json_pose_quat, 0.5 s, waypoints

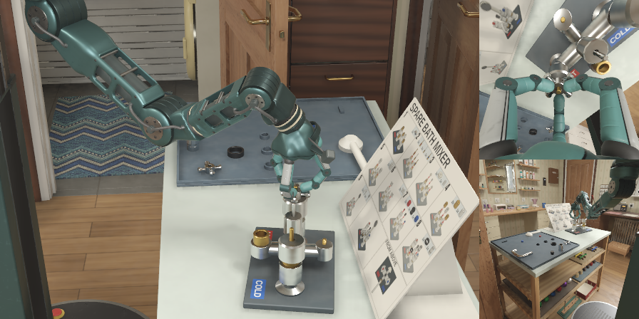R 581 -287 138, 1 -1 -100, -99 -12 0, 18, tips 0 -18 136, 15 8 136, -15 9 135. Base. Camera 467 -1632 956, 0 88 -48, 100 -1 -1
{"arm": {"position": [0.581, -0.287, 0.138], "rotation": [0.001, 0.748, -0.664, 0.004], "gripper": 0.018, "thumb": [0.000, -0.018, 0.136], "index": [0.015, 0.008, 0.136], "middle": [-0.015, 0.009, 0.135]}, "base": [0.000, 0.000, 0.000]}

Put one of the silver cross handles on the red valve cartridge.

{"arm": {"position": [0.581, -0.287, 0.119], "rotation": [0.002, 0.748, -0.664, -0.003], "gripper": 0.003, "thumb": [0.000, -0.013, 0.134], "index": [0.007, 0.002, 0.132], "middle": [-0.007, 0.004, 0.132]}}
